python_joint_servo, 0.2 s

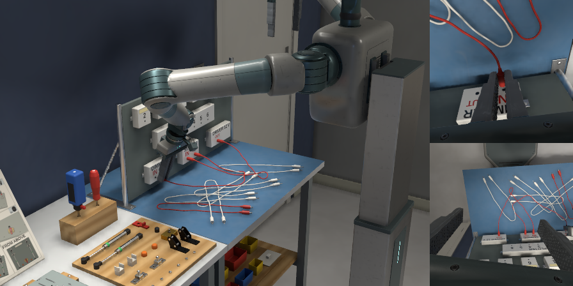R joints 118 29 -66 126 -48 102 -63, 342 -105 1467, 1 0 -100, 18 98 0, 128. L joints 89 47 -125 112 50 -54 85, 600 284 978, 34 1 -94, -2 100 1, 12. Torso joints 923. Base. Camera -655 1761 1909, 53 -76 -38, -82 -57 -1
right.servo_j([2.068, 0.512, -1.161, 2.204, -0.834, 1.786, -1.096])
right.gripper.move(0.128)
left.servo_j([1.547, 0.812, -2.180, 1.953, 0.869, -0.939, 1.491])
left.gripper.move(0.012)
torso.move(0.923)
base.move(0.000, 0.000, 0.000)

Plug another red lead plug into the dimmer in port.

left.servo_j([1.552, 0.803, -2.176, 1.919, 0.895, -0.924, 1.462])
left.gripper.move(0.000)
